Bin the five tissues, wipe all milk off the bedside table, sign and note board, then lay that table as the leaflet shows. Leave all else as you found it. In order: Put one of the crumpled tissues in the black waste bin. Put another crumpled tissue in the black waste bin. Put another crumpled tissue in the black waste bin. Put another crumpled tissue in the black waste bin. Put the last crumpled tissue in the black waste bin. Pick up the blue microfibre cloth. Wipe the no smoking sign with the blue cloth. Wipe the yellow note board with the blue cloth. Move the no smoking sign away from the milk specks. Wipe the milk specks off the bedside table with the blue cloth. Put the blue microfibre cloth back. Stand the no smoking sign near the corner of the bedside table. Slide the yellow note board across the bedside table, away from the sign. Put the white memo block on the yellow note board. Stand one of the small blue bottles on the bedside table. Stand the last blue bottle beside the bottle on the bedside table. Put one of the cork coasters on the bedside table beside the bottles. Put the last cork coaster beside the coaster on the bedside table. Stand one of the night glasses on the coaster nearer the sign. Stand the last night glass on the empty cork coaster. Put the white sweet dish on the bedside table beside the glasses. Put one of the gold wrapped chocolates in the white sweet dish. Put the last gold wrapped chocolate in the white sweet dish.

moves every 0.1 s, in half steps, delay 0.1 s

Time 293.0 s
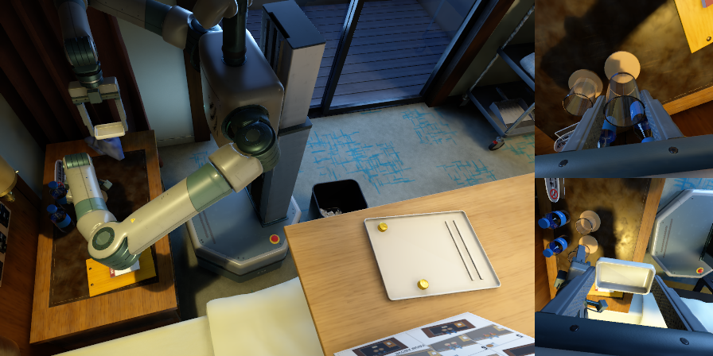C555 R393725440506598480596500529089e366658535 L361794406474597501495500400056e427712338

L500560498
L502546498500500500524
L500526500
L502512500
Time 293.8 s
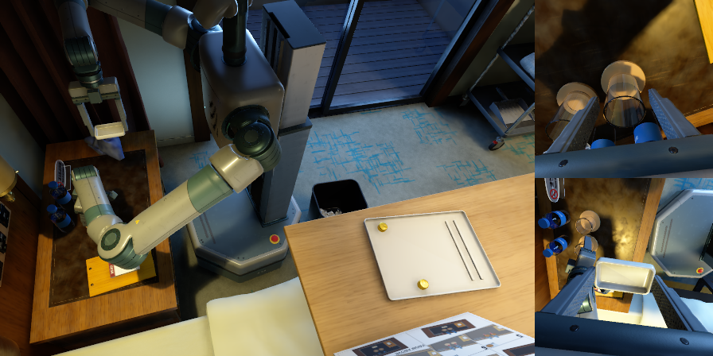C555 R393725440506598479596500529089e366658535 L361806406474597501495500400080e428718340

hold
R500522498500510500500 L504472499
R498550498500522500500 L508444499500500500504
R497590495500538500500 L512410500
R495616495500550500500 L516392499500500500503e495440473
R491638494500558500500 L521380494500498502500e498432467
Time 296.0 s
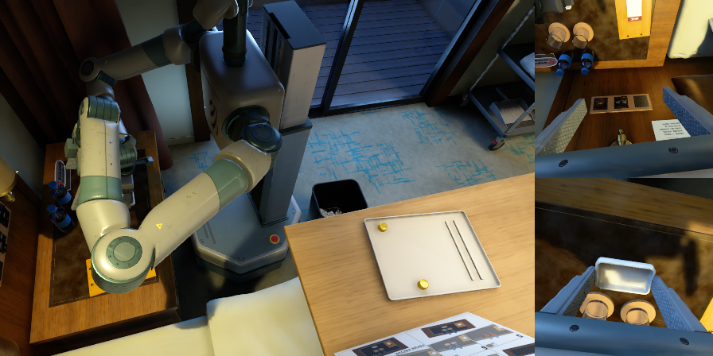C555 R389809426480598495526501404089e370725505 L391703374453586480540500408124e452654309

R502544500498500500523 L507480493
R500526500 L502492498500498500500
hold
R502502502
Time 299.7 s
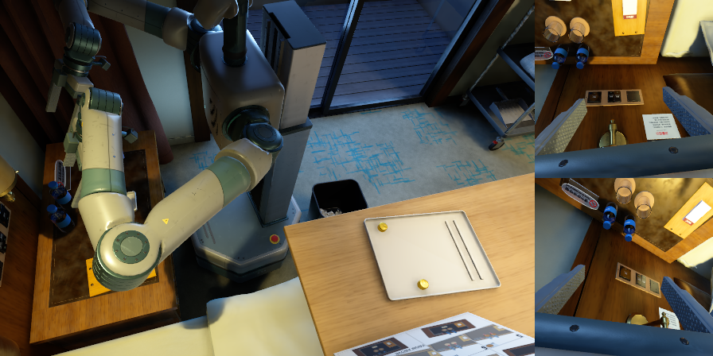C555 R365701429458582461568500426124e365659533 L392699373453585478542500409124e452652309

hold
hold
R502498500
hold
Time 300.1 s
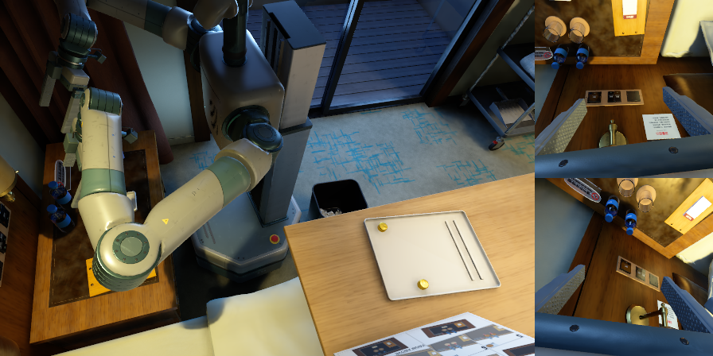C555 R364699429457581460569500427124e365658534 L392699373453585478542500409124e452652309

hold
hold
hold
R504500501
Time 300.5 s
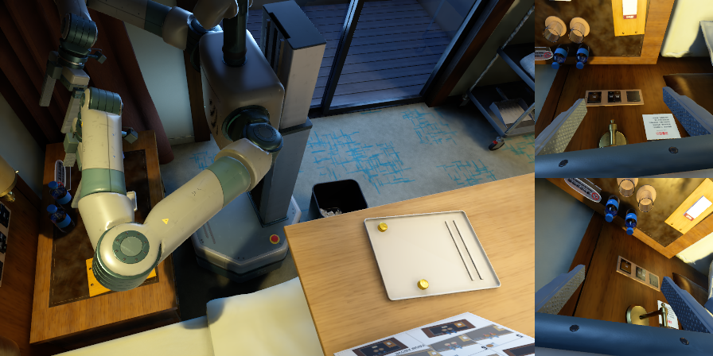C555 R364699429457581460568500427124e365658534 L392699373453585478542500409124e452652309

hold
hold
hold
hold
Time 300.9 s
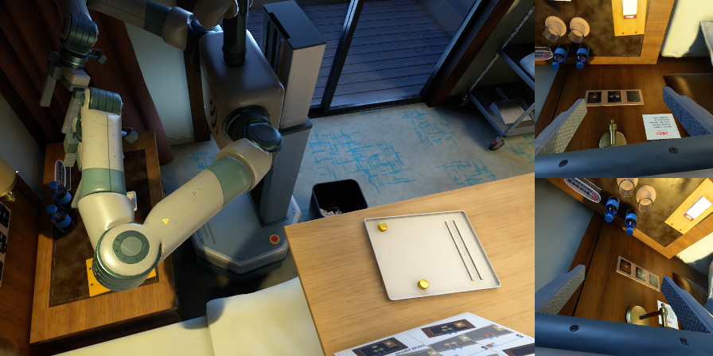C555 R364699429457581460568500427124e365658534 L392699373453585478542500409124e452652309

hold
hold
hold
hold
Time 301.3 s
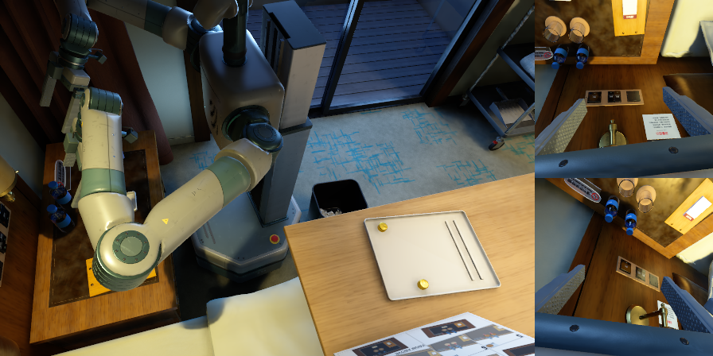C555 R364699429457581460568500427124e365658534 L392699373453585478542500409124e452652309

B500499502
B498498510
B496495521
B495492533
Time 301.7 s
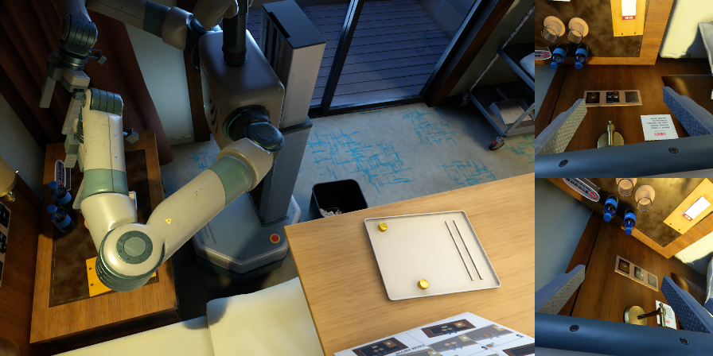C555 R365699426459581459571500429124e363658531 L395699371454586477545500411124e457652308

B493489544
B492487553
B490485561
B490484568
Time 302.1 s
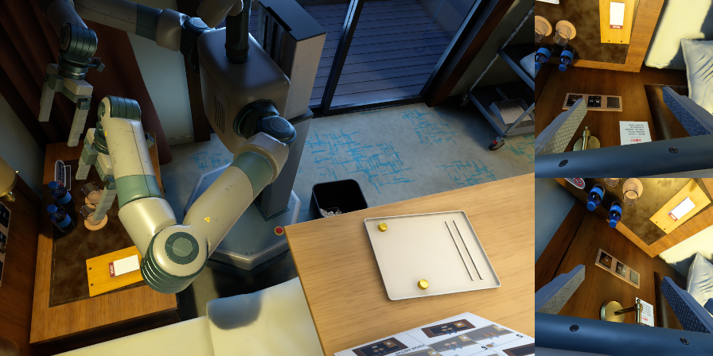C555 R373699411465581453580500441124e354658515 L410699361458585470558500418124e481652309

B489483574
B489481578
B488480580
B488480581
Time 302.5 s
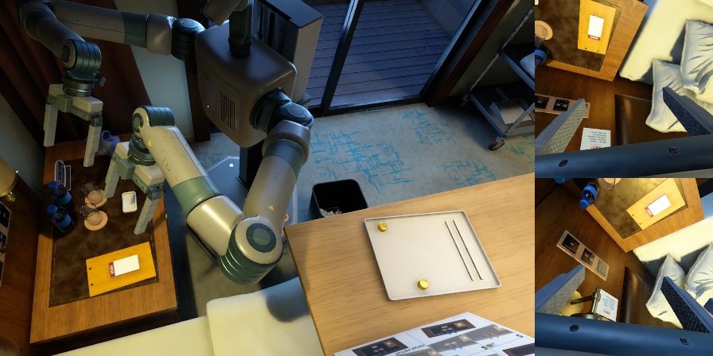C555 R387699391477581447592500460124e346658488 L435699351465585461575500434124e516652316

B488481580
B488482577
B489483572
B490484566
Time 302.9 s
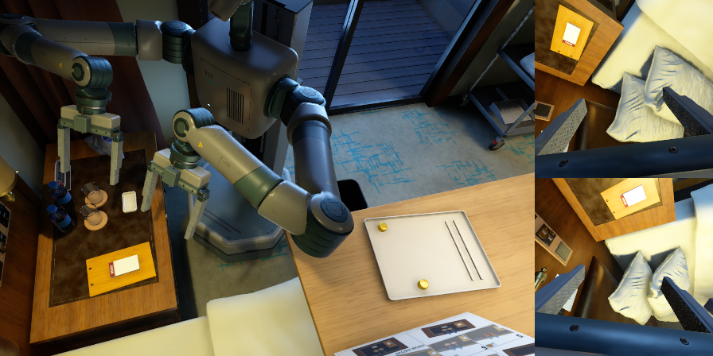C555 R404699377488581443598500479124e344658467 L459699348474585455587500450124e541652327

B491486559
R500498502 B493488550
B494491540
B495493530
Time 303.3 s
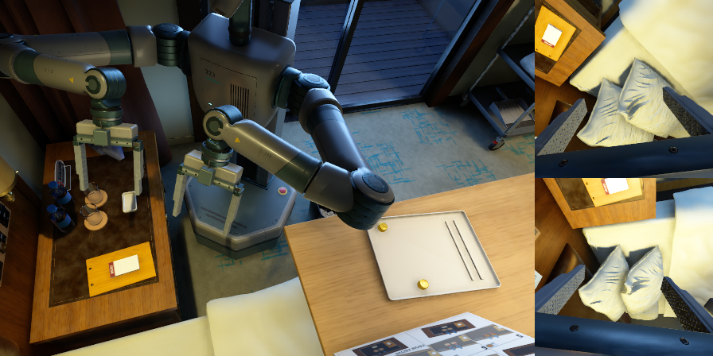C555 R421699368498581442600500497124e346658442 L480699348482585451594500466124e568652346

B497496518
B498498509
B492500509
B479499520
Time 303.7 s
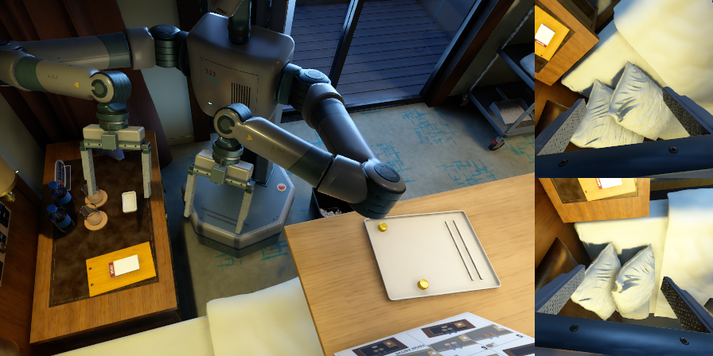C555 R425699366501581442600500501124e348658438 L485700349485586451595500470124e573652351

B465498534
B453497546
B444496554
B439495559
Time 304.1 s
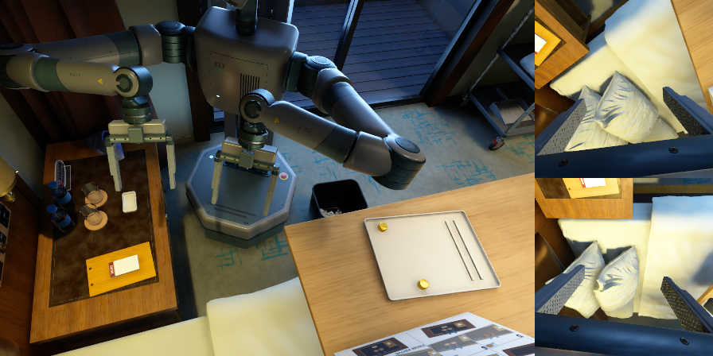C555 R447699376508581442599500514124e361658437 L508699367491585449598500482124e595651379

B437495561
B440495560
B445496555
B454497547
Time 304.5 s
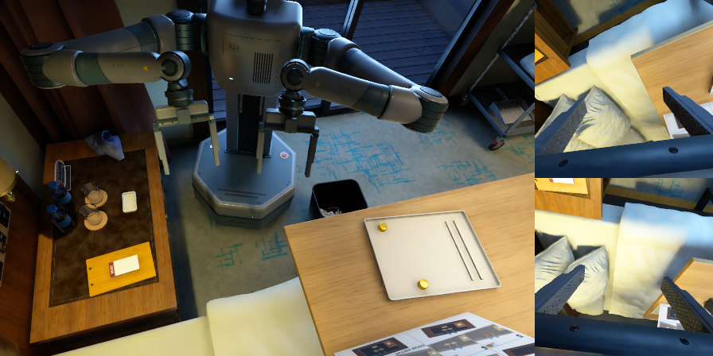C555 R473698394518581444595500531124e378658438 L536699395500585448600500500124e619652422

B464498536
B478498523
B492499511
B504498509
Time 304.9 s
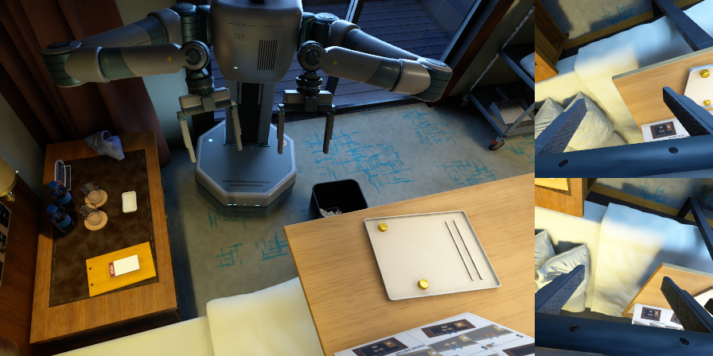C555 R484698402522581446592501538124e385658439 L546699409504585448600500507124e627652441

B514495519
B522491534
B530488547
B536486558
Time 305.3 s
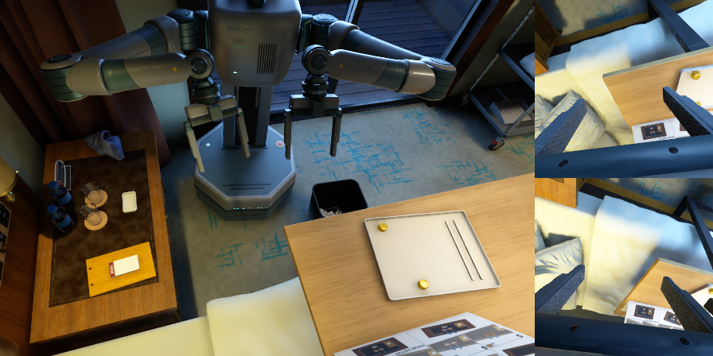C555 R493699391527581448589500546124e392658420 L554699403508585449599500516124e633652444

B541485566
B545484572
B548483575
B548483576
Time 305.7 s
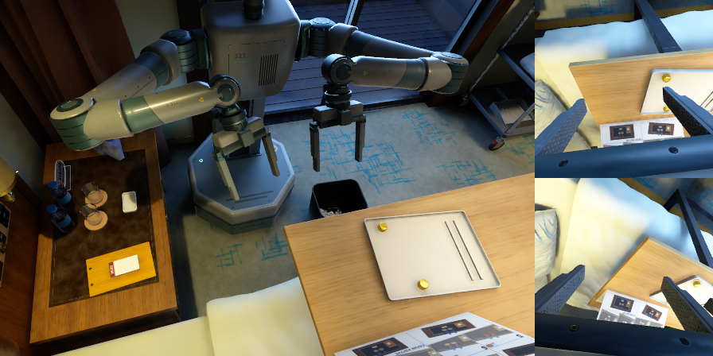C555 R519699372537581455577500564124e414658380 L577699397519585452593500536124e645652452

B546484574
B543485569
B538486561
B532488551
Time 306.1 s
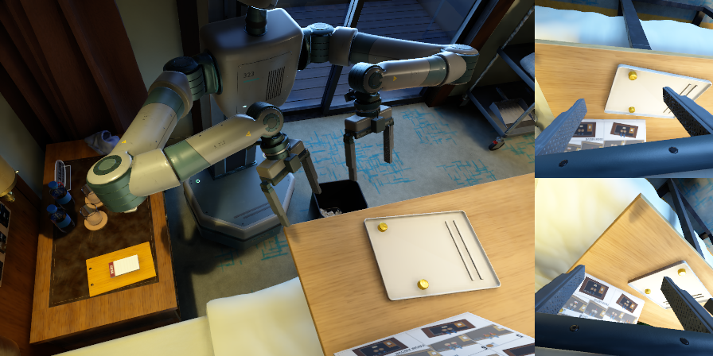C555 R548699359545581463563500578124e444658346 L600699395528586456584500555124e655652464

B524490540
B516493527
B507497513
hold
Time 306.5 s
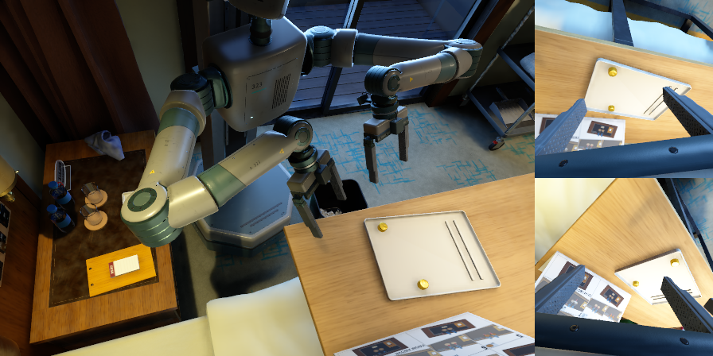C555 R561699356548581467556500583124e458658333 L609699396532586459579500562124e658651469

hold
hold
hold
hold
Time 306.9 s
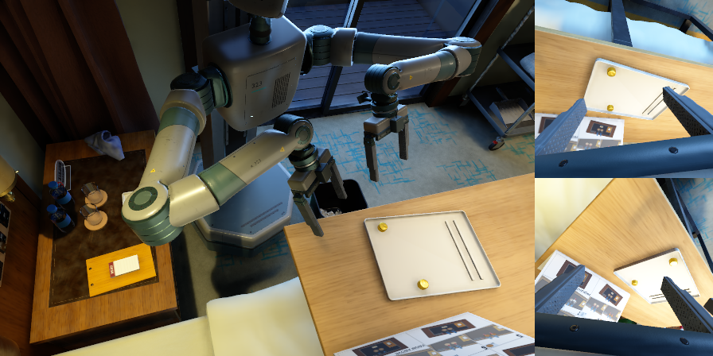C555 R561699357548581467556500583124e458658333 L609699396532585459579500562124e658652469

hold
hold
L505518485506510503482
L510540465513520506460
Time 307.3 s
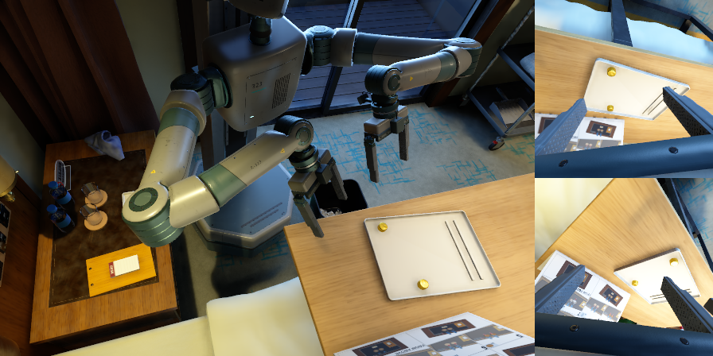C555 R561699356548581467556500583124e458658333 L609700396531586459580500561124e658652469

L520570443520532512460
L525588427524538514460
L526596419526542515500
L526594421524542512500
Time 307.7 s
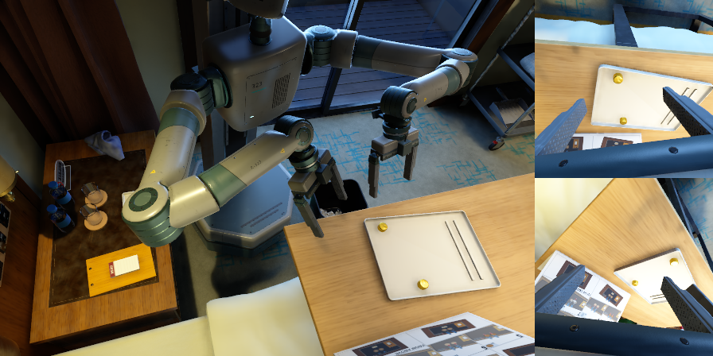C555 R561699356548581467556500583124e458658333 L613714384517593467590499543117e659663466

L522580433519534509460
L517560450513524506472
L509534471506514503500
L504514489502506502500
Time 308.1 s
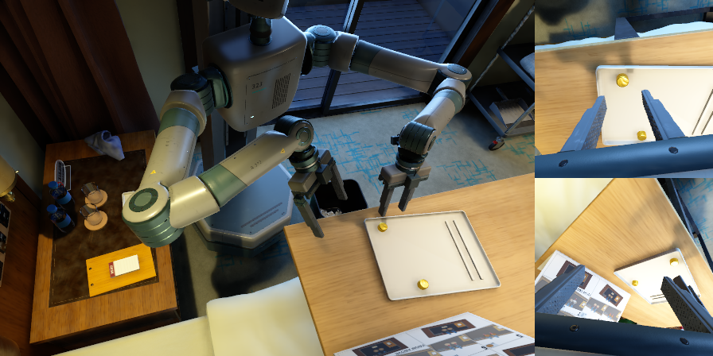C555 R561699356548581467556500583124e458658333 L616725374507597475596500527058e658671461

hold
hold
hold
hold
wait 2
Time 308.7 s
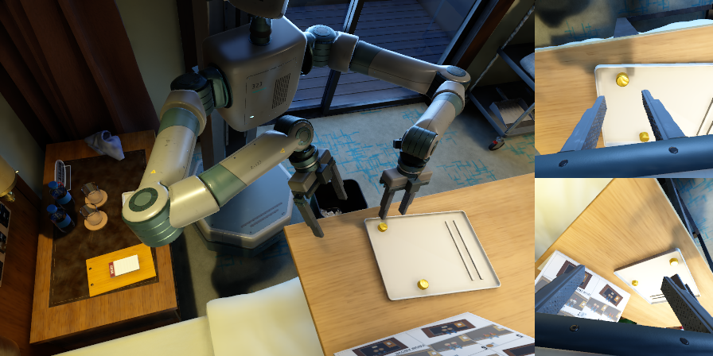C555 R561699356548581467556500583124e458658333 L616726373507597475596500526058e658671461

hold
L500496502
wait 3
L500516500500500500497
L500536498500500498492e500516498
L501558494e497528491
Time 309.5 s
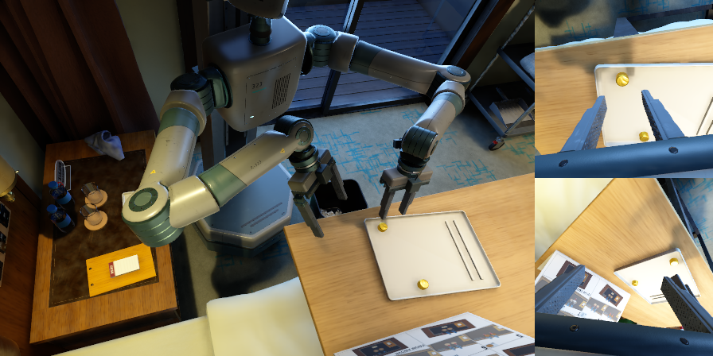C555 R561699356548581467556500583124e458658333 L616727373507597475596500526050e658672461

L503566492e497536491
L501564492e499538494
L501556494e497534493
L501546496
